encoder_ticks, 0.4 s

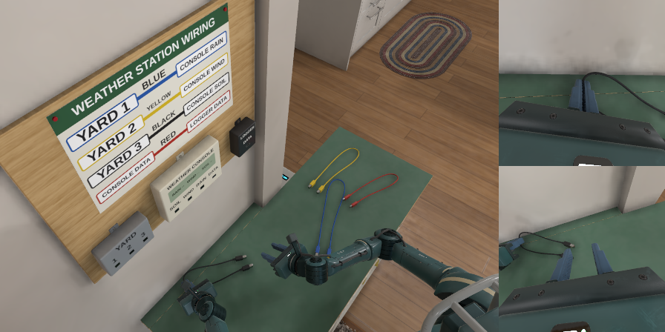R joints 58 22 -61 105 10 -91 -115, 584 -82 108, 82 -8 -57, -10 -100 0, 37. L joints 88 20 -118 56 -130 20 64, 752 148 15, 80 -19 -57, -24 -97 -1, 3. Torso joints 262. Base. Camera 257 415 1304, 39 -48 -79, -78 -63 -1
2705,2293,1353,3242,2167,1009,739,37,3044,2281,706,2687,569,2271,2781,3,262,0,0,2048

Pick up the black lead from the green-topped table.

2709,2292,1355,3246,2171,1002,737,38,3093,2319,685,2774,574,2326,2820,0,258,0,0,2048
